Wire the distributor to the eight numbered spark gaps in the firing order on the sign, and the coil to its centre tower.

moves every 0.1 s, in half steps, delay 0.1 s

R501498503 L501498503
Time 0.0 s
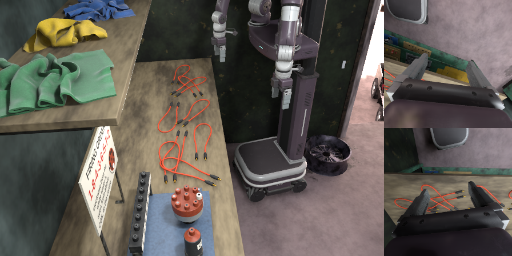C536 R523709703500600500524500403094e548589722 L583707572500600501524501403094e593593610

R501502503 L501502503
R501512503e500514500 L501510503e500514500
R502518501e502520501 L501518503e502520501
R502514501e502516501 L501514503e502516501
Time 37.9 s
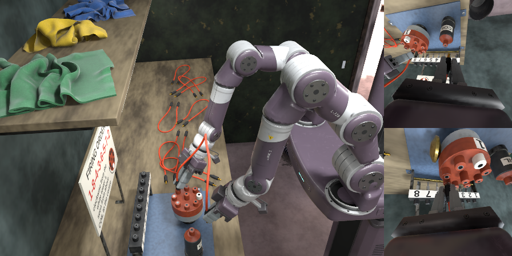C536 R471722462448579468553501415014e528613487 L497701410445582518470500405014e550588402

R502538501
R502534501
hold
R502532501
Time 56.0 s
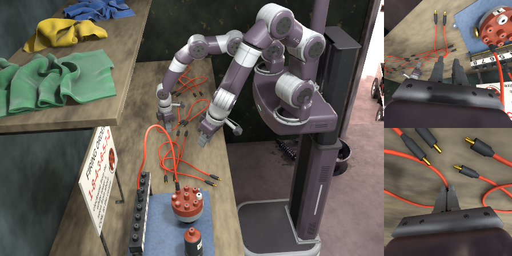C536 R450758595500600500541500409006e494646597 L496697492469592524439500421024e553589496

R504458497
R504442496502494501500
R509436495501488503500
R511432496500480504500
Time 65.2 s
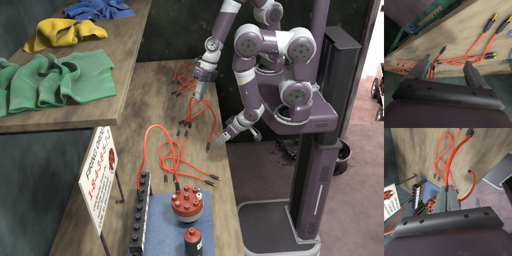C536 R492689557469592475572540557006e547580589 L518725532456582536435499424080e536609512

hold
hold
L496508507496506503465
L491518513491510505500
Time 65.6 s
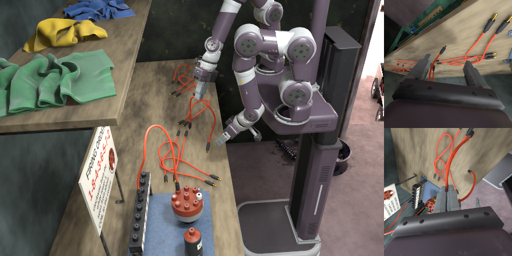C536 R492689557469592475572540557006e547580589 L518725532456582536435499424075e536609512

L484532519483516507500
L477542524479522512500
L473550531476522513500
L470554534473522514500
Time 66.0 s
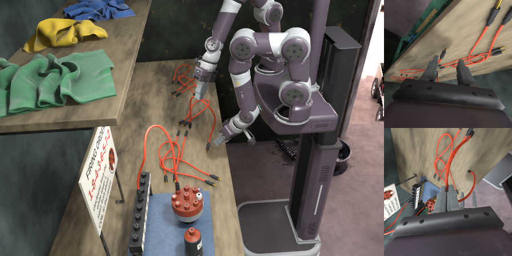C536 R492689557469592475572540557006e547580589 L513733536455584531426485434045e534615518

L470556534473520514500
L472552533477516511489
L477542529483512507500
L480532526488508505500
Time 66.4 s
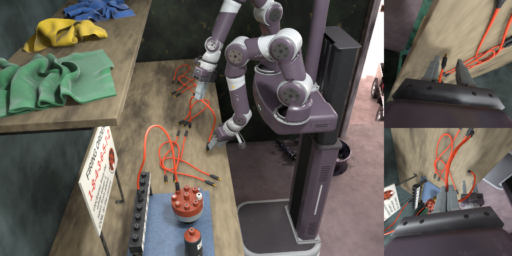C536 R492689557469592475572540557006e547580589 L506745543452585523420468449034e532626531

L483524525492504503500
L485520526495502502500
L484518528
L487516527
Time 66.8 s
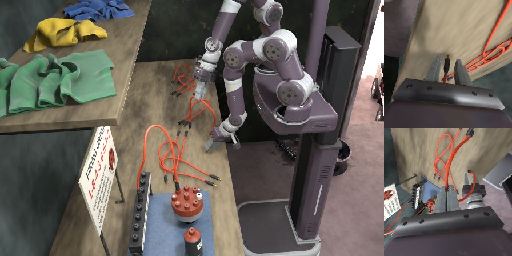C536 R492689557469592475572540557006e547580589 L502751549451585519419464454034e531632537

L492508516
hold
hold
L504498497500500500466
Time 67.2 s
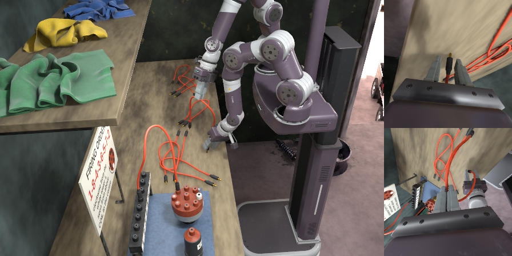C536 R492689557469592475572540557006e547580589 L501753552451585519419464454034e531634540

hold
hold
L503500499
hold
hold
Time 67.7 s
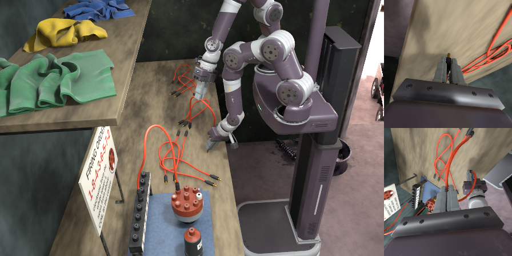C536 R492689557469592475572540557006e547580589 L501753552451585519419464454014e531634540

R503502499 L507482495495500497500
R503504499 L514462489489502495500
R503506499 L519436485485502490500
R503508499 L525416481484502483500
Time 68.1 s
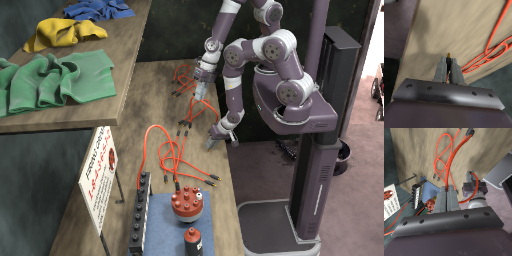C536 R492690557469592475572540557006e547580589 L502749550453587516418464456014e532630540

R503508499 L530404479488500479500
R503508499 L533400478494498475500
R503506499 L535398479503496472500
R500504500500500500534 L533398483509494473500
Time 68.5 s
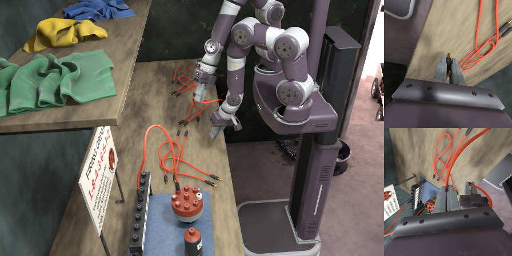C536 R492692557469592475572540557006e546582588 L508730546465593509413472459014e539608534

R502504501e496502498 L528412485512494479500e592450418
L522430486515494483500e585474428
R505498503 L521440490518492486500e552472454
R508488515e519494512 L515446496518494491500e525466472
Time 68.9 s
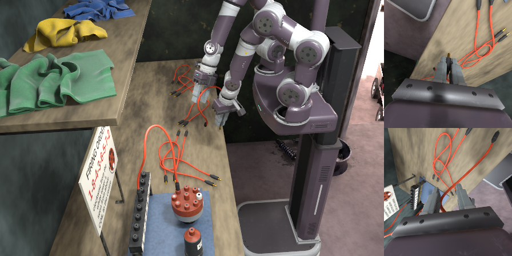C536 R492693557469592475572540557040e545582588 L514712543480597516412489454014e555595518

R513480533 L506458501514494494500e515472483
R516480553504504502500 L504474502508496497500e507484490
R517486564508508502500
R510502561510514503500 L502498501502500501500
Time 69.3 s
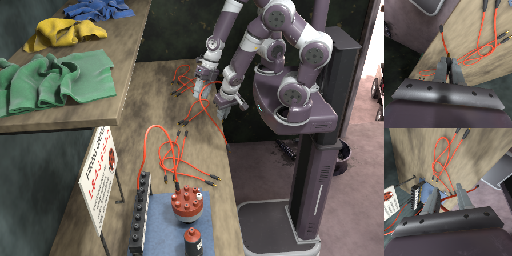C536 R494689563468592475572540557040e550580592 L516704542484595525414499449014e560589514

R501520547509518504500 L499498502
R494528539510520507500 L493490510504500497500
R493530537508522511500 L488482519507498495500e480486508
R493530537504522511500e503518499 L481470533509498491500e469478514
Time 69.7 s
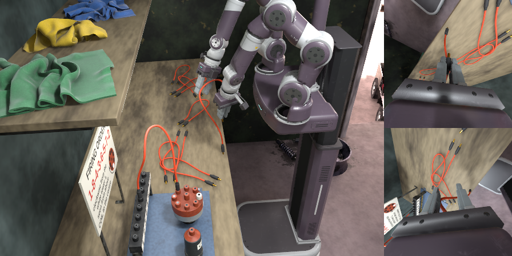C536 R494692574463592485577539550040e551580594 L516703543484595527414500449014e559589514

R493530537501522512500 L475460546511498487500e466476515
R491530531497522510500 L470452552512500486500e468480515
R493532532494524508500 L469452554509500487500
R494530530490524506500 L469452554505500485500
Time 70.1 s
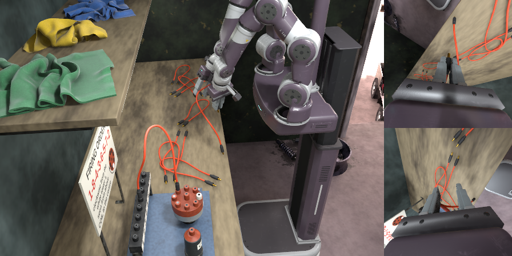C536 R492699581455589492581545538040e550586594 L511695552492594533415510449014e553584517

R495530529487522505500 L470452552503500486500
R495530529484522501500e496534513 L472454548498500486500
R495530529481524497500e465518512 L473456545495500487500e484496514
R493532528477524493500e437506516 L478466536496500489500e491504513
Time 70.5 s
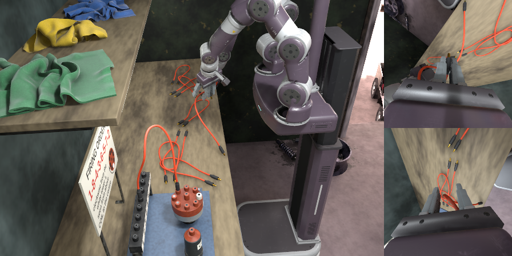C536 R491705587451587491585550519040e551594597 L504685563502594533416520449014e548583521

R495532524476522490500 L484476523497500492500e488510512
R498526517478518491500e464504514 L492486512e492502507
R501518512481514493500e458510522 Le496500503
R502512510485510495500 L504496500
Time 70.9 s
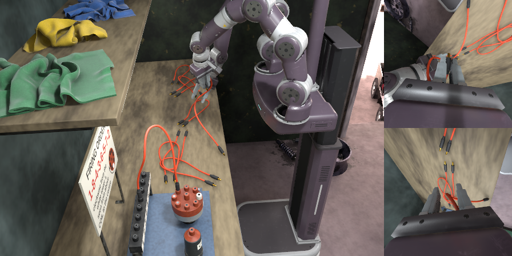C536 R489712592455588484589545497040e539595601 L500680568508595530418523448014e545584524

R501512512485510495500
R499514511485512495500
R500514509486512493500
R498512508486510493500
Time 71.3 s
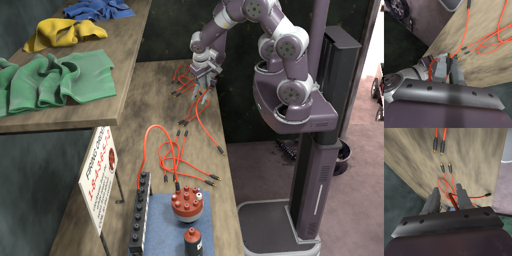C536 R489715594458588476591539484040e531597606 L500680569507595531418523448014e545585524

R499512511486512493500
R498516513482516491500
R497520514477520489500
R497520516473522487500
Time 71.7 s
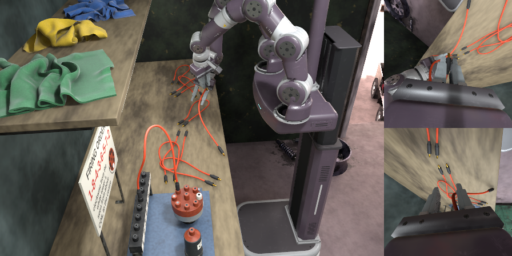C536 R489718597462587470591530471040e525600612 L500680569507595531418523448014e545585524

R498520517474522485540
R499520515474520485500
R500516513476518486500
R500512509482514487500
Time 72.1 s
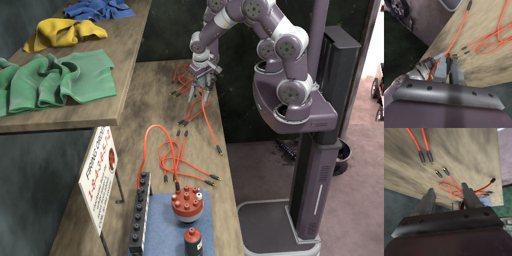C536 R488723600466584458587512453079e518606621 L500680569507595531418523448014e545584524

R502508505487510489500
R501502503493506496500
hold
hold
